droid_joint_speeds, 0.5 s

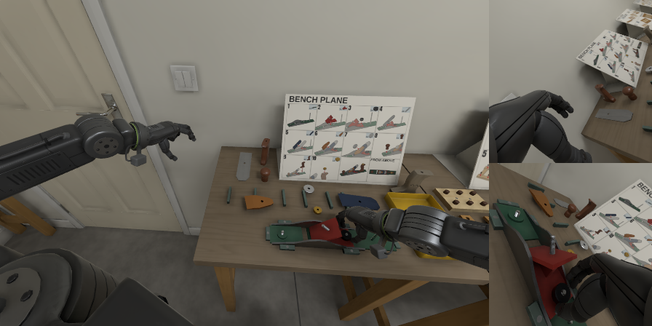R joints 102 42 -125 113 61 -29 40, 496 -88 877, 1 0 -100, 67 74 0, 34, tips 12 17 105, 19 68 106, 5 60 105, -8 34 55, -18 33 50. L joints 93 112 -92 130 79 -30 13, 433 401 1040, 41 -9 -91, -89 18 -42, 63, tips 12 -2 105, 19 -77 106, 5 -77 106, -9 -34 56, -18 -33 50. Torso joints 700. Base. Camera 132 41 1376, 65 35 -67, 47 -88 0

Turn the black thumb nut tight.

[0.00, 0.01, 0.00, 0.02, 0.01, 0.01, -0.01, 0.82, 0.003, 0.030, -0.008, 0.005, 0.051, 0.017, -0.001, -0.015, -0.005, 0.000, 0.000, -0.003, 0.001, 0.000, -0.003, 0.00, -0.01, 0.00, -0.01, 0.00, 0.00, 0.00, 0.23, 0.000, 0.000, 0.000, 0.000, 0.000, 0.000, 0.000, 0.000, 0.000, 0.000, 0.000, 0.000, 0.000, 0.000, 0.000, 0.000, 0.000, 0.000, -0.002]
